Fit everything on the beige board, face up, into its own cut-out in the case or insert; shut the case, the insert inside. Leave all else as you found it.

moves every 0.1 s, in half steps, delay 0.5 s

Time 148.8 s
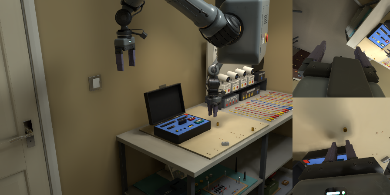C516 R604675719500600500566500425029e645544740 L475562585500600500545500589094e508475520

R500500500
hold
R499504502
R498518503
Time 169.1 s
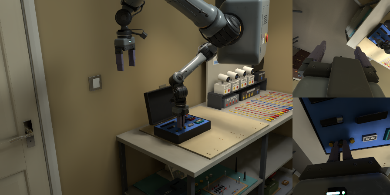C516 R545674676500600500575500566014e592570722 L475562585500600500545500589094e508475520

R502506501
R500510500
R500512500
R501510498
R503510500
R500510500500500500510
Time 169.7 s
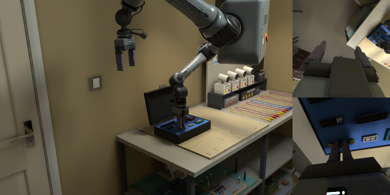C516 R545674676500600500575500566014e593570722 L475562585500600500545500589094e508475520

hold
R500500500
hold
hold
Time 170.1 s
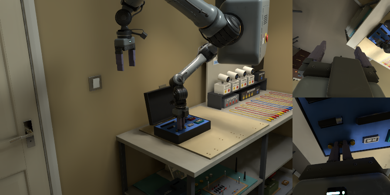C516 R545677676500600500575500566014e593571721 L475562585500600500545500589094e508475520

hold
hold
hold
R500484500
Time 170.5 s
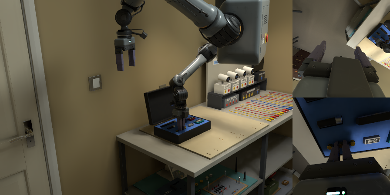C516 R545678676500600500575500566014e593572721 L475562585500600500545500589094e508475520

R498466506
R489446527505500504500
R482430547508500506540
R475422562508500506540
R473422568508500506540
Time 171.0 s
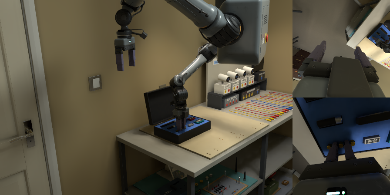C516 R545677676500600500575500566024e593572721 L475562585500600500545500589094e508475520

R473422570509500507540
R473424570509500507536
R472426572509500507500
R471426574509500507500e513450525
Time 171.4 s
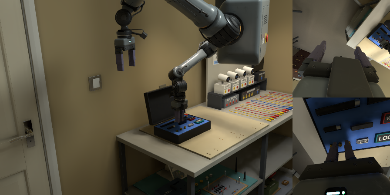C516 R542664683497600504575500566024e594566726 L475562585500600500545500589094e508475520

R471426574509500507500e508434526
R471426574509500507500e508438522
R471428574509500507500e514446518
R474434573509500507500e513448515
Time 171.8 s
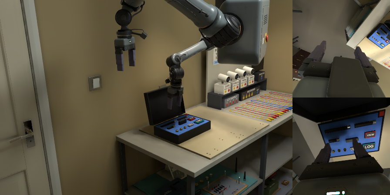C516 R536647699491599510575500566076e597556733 L475562585500600500545500589094e508475520

R474442566508500506500e511460511
R477454556506500505500e508474506
R484474541505500504500
R489490524
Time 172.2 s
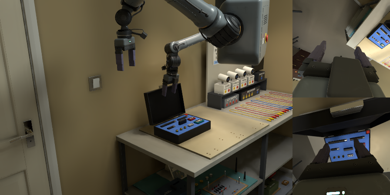C516 R529630716485597517575500566077e600543738 L475562585500600500545500589094e508475520

R494502511
R498504503
R500504500
hold
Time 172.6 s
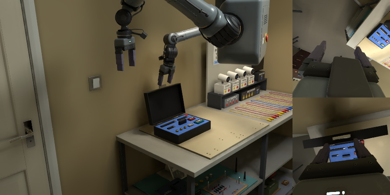C516 R524618729480595523575500566077e602534741 L475562585500600500545500589094e508475520

hold
R499514502
R496528505
R496528505
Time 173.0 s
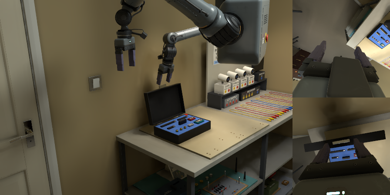C516 R523618731480595523575500566077e603533741 L475562585500600500545500589094e507475520

R496520505
R498512503
hold
hold
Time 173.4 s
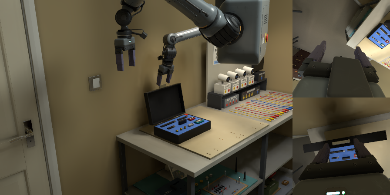C516 R523621732480595523575500567077e602534741 L475562585500600500545500589094e507475520

R500500500502500501472
hold
hold
hold
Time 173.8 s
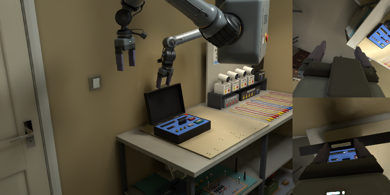C516 R522624733480595523575500566077e602536740 L475562585500600500545500589094e507475520

hold
hold
hold
hold
hold
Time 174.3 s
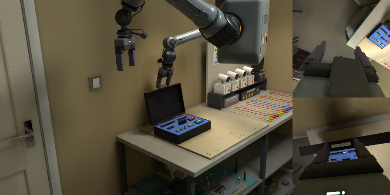C516 R522624733479595524575500566077e602536740 L475562585500600500545500589094e507475520

hold
R507496491498500499500
R520492478
R537490455497500498500
R552490439495500496500
R562496427494502495500e512492504
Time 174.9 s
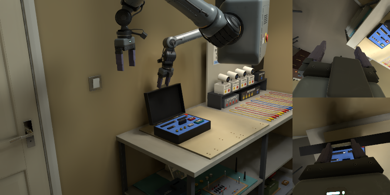C516 R522624733479595524575500566060e602536740 L475562585500600500545500589094e507475520

R567506420494500495500e505484504
R567518420494500495500e496482502
R568528419e490494497
R567540420494502495500e486514495
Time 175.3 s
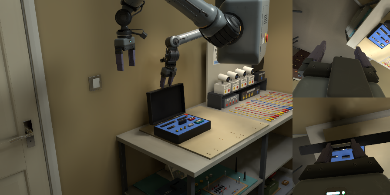C516 R528623726479595523575500566060e604536741 L475562585500600500545500589094e507475520

R564548423494502495500
R558558429494502495500
R554566433494502495500
R548574441495500496500
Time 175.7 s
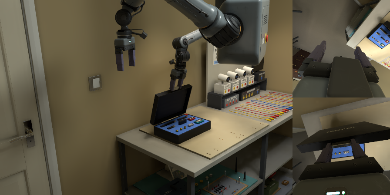C516 R542624709481596521575500567060e606533742 L475562585500600500545500589094e508475520

R544580446495502496500
R537584453495502496500
R532590459494502495500
R526592467494500495500
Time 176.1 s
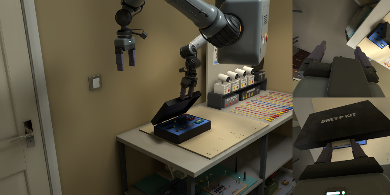C516 R556635694484597518575500567060e603539740 L476562585500600500545500589094e508475520

R520586475494502495500
R511564483
R506542489
R503526492
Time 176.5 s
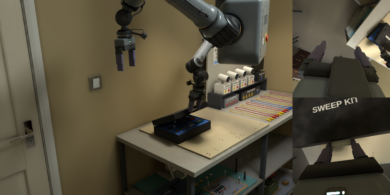C516 R566653683485597517575500567060e601552736 L476562585500600500545500589094e508475520

R502518494
R501516496
R501516496495502496500
R501516496
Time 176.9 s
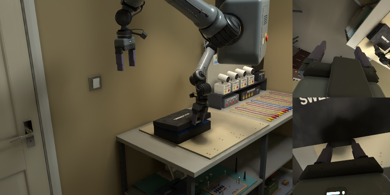C516 R570670678487598515575500567060e602562732 L475562585500600500545500589094e508475520

R501510496
R501508496
hold
hold
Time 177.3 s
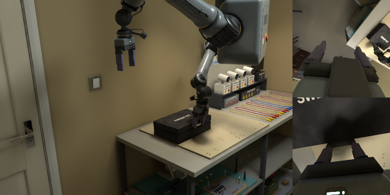C516 R570674678487598515575500567060e602564730 L475562585500600500545500589094e508475520

R501504496
R501500496497500498516
hold
hold
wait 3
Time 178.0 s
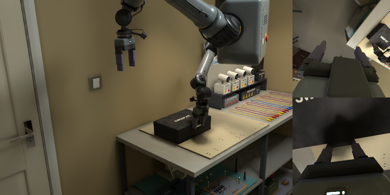C516 R570675678488598514575500566060e602564730 L475562585500600500545500589094e508476520

R499496502
R501484498
R506468495
R516442495
R526420495
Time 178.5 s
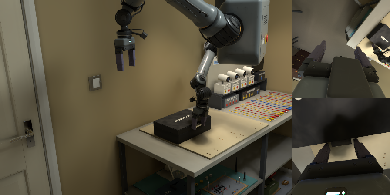C516 R571675677488598513575500567076e602564730 L475562585500600500545500589094e508475520

R537410501e514464521
R544412506e514460521
R544424512
R540440511
